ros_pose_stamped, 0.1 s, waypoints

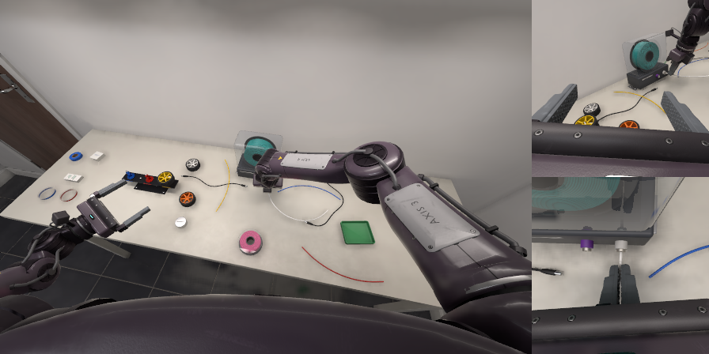R 607 21 44, 44 0 -90, -2 -100 -1, 3. L 420 433 218, 78 -62 -7, -61 -74 -29, 110. Base. Camera 129 8 746, 59 3 -80, 5 -100 0
right_pose: {position: {x: 0.6071, y: 0.0206, z: 0.0443}, orientation: {x: -0.974, y: 0.012, z: -0.227, w: 0.001}}
right_gripper: {position: 0.0025}
left_pose: {position: {x: 0.4204, y: 0.4326, z: 0.2182}, orientation: {x: 0.648, y: -0.339, z: 0.670, w: 0.126}}
left_gripper: {position: 0.1100}
base: {forward: 0.0000, left: 0.0000, turn_left: 0.000}

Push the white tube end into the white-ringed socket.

right_pose: {position: {x: 0.6053, y: 0.0204, z: 0.0444}, orientation: {x: -0.974, y: 0.018, z: -0.227, w: -0.004}}
right_gripper: {position: 0.0305}
left_pose: {position: {x: 0.4197, y: 0.4325, z: 0.2189}, orientation: {x: 0.648, y: -0.340, z: 0.670, w: 0.126}}
base: {forward: -0.0001, left: 0.0001, turn_left: 0.000}
